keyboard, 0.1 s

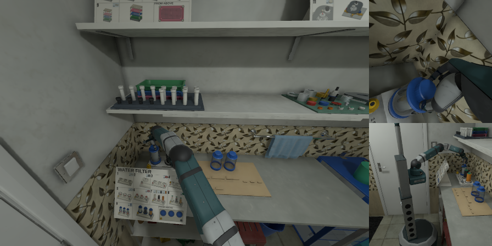R -245 650 746, 0 100 0, -47 0 88, 29, tips 10 16 124, 19 74 125, 7 44 69. Base. Camera 847, 0 50 86, 100 0 0

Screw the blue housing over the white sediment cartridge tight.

> x14 index -1 1 1
